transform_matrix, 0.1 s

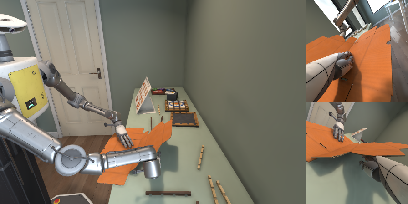R 697 -79 778, 5 26 -96, 18 95 27, 38, tips 30 104 101, 29 155 104, 5 162 115, -19 156 105. L 498 226 743, 10 -20 -98, -46 86 -22, 35, tips 32 -110 92, 29 -155 104, 4 -167 108, -19 -156 105. Base. Camera 651 -824 1524, 7 92 -39, 100 -9 -2
right matrix: -0.982 0.184 0.047 0.697 0.190 0.946 0.263 -0.079 0.004 0.267 -0.964 0.778; gripper: 0.038; thumb: 0.030 0.104 0.101; index: 0.029 0.155 0.104; middle: 0.005 0.162 0.115; ring: -0.019 0.156 0.105
left matrix: -0.881 -0.461 0.103 0.498 -0.472 0.859 -0.196 0.226 0.002 -0.222 -0.975 0.743; gripper: 0.035; thumb: 0.032 -0.110 0.092; index: 0.029 -0.155 0.104; middle: 0.004 -0.167 0.108; ring: -0.019 -0.156 0.105
base: 0.000 0.000 0.000

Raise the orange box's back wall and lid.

right matrix: -0.986 0.162 0.042 0.679 0.168 0.951 0.260 -0.075 0.002 0.263 -0.965 0.801; thumb: 0.031 0.104 0.101; index: 0.029 0.155 0.105; middle: 0.005 0.166 0.110; ring: -0.020 0.157 0.105
left matrix: -0.883 -0.462 0.081 0.496 -0.469 0.869 -0.157 0.226 0.002 -0.177 -0.984 0.735; gripper: 0.040; thumb: 0.030 -0.102 0.104; index: 0.029 -0.155 0.105; middle: 0.005 -0.162 0.115; ring: -0.019 -0.155 0.107
